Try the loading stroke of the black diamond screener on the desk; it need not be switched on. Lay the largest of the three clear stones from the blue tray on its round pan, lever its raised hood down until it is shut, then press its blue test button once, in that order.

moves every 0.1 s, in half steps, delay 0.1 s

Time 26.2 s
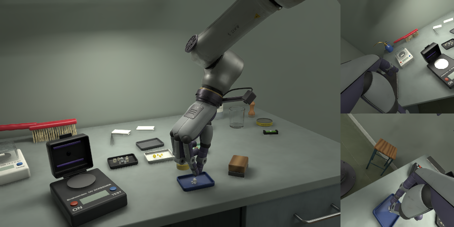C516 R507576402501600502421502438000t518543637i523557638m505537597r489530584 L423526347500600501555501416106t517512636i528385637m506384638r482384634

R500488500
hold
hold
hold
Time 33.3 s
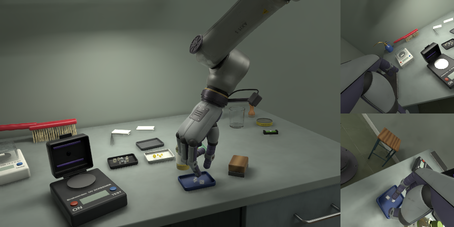C516 R511580406503599515422512439003t517533637i524569638m506536599r489531588 L423526347500600501555501416106t517512636i528385637m506384638r482384634

hold
R512502504t500494500i501506500
R521504506t500493500i501507500
R516506502
R506506499
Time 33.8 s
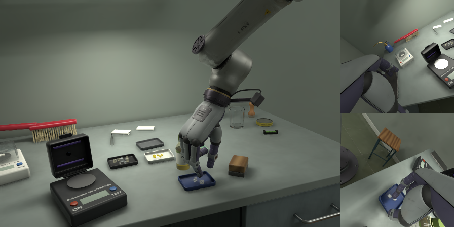C516 R513581407503599515422512439010t517529637i524574638m506536599r489531588 L423526348500600501555501416106t517512636i528385637m505384638r482384634

hold
hold
hold
R500502500
R498504499
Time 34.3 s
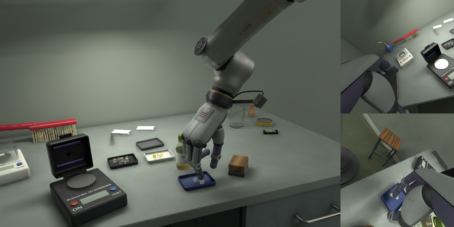C516 R514582407503599515422512439013t517527637i525576638m505536599r489531588 L423526347500600501555501416106t517512636i528385637m506384638r482384634

hold
R500502500
hold
hold
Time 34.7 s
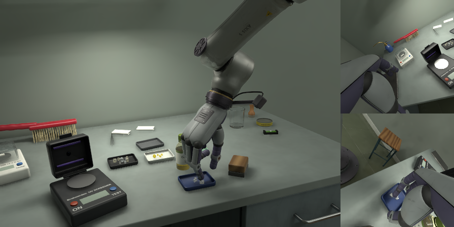C516 R514582407503599515422512439013t517527637i525576638m505536599r489531588 L423526347500600501555501416106t517512636i528385637m505384638r482384634

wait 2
R499504502
R496504502i500501501
R495504504i500501501
hold
R498504503
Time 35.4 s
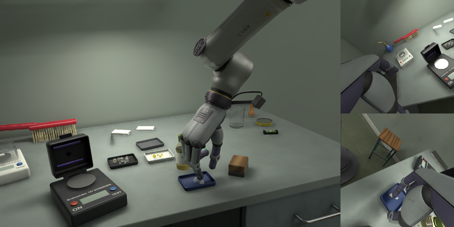C516 R513582407503599515422512439013t517526637i525574638m506536599r489531588 L423526347500600501555501416106t517512636i528385637m505384638r482384634

hold
Ri500503501
hold
hold
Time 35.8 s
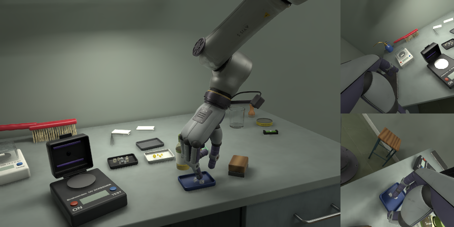C516 R513582408503599515422512439013t517526637i525575638m506536599r489531588 L423526347500600501555501416106t517512636i528385637m506384638r482384634

Ri500504500
R497504500
R496506502
R495504504i500502500
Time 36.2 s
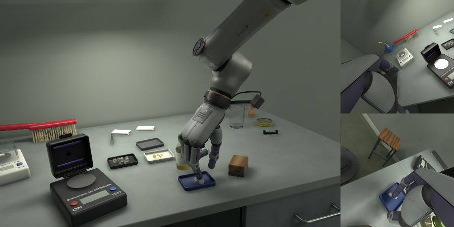C516 R513582408503599515422512439014t517526637i525577638m506536599r489531588 L423526347500600501555501416106t517512636i528385637m506384638r482384634

R498500503i500499500
Ri500498500
hold
hold
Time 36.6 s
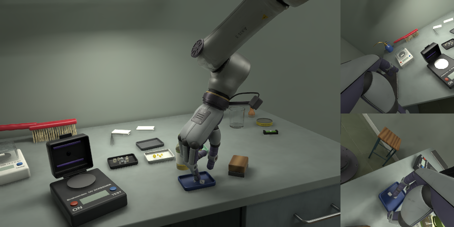C516 R512583408503599515422512439014t517526637i525577638m505536599r489531588 L423526347500600501555501416106t517512636i528385637m505384638r482384634

R502494501t500497500i500502500
R505488504502498501500t500491500i501508500
R505490504500496503500t500486500i501513500
R506496502501494506500t500483500i502517500
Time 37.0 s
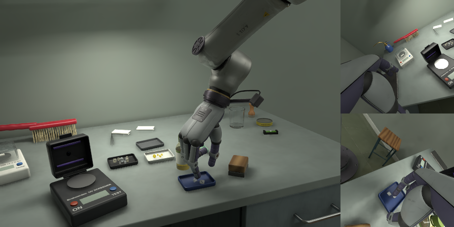C516 R513581409502599516422511438025t517519637i525584638m506536599r489531588 L423526347500600501555501416106t517512636i528385637m506384638r482384634

R503500502499494507500t500484500i501515500
R503500502499494507500
R503502502501492506500t500495500
R504500501501492506500
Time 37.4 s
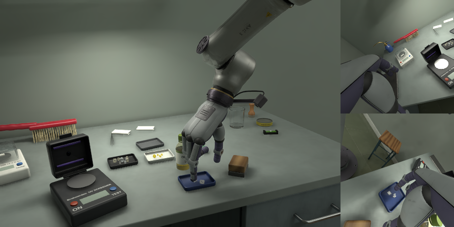C516 R513581409497599516425508435047t516504637i527598639m505536599r489531588 L423526347500600501555501416106t517512636i528385637m506384638r482384634

R503502502499492507500
R505502504499492507500
R505502504499494507500
R503500502501494506500
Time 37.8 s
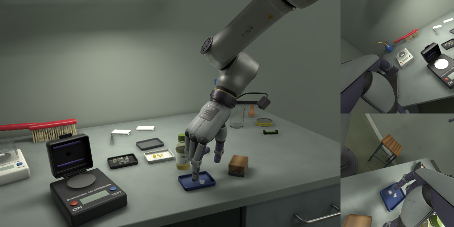C516 R514581410491598516428505430048t517503637i527598638m505536599r489531588 L423526347500600501555501416106t517512636i528385637m506384638r482384634

R503500502
R503500502499498502500
R503500502
hold
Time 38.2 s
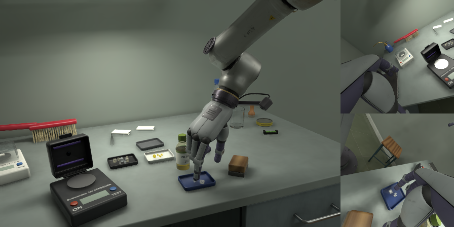C516 R515581410488598515430503429048t517503637i527598638m505536599r489531588 L423526347500600501555501416106t517512636i528385637m506384638r482384634

R502500501
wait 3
R501506498
R502510497
R501512498
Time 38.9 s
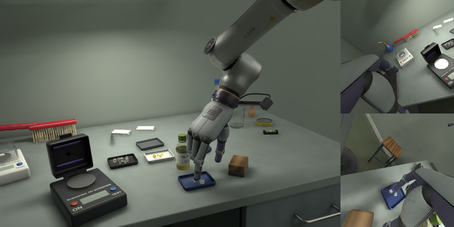C516 R515581410488598515430503429048t516503637i527598638m506536599r489531588 L423526347500600501555501416106t517512636i528385637m505384638r482384634

R503508500
R506506502
R508502503
R508500506
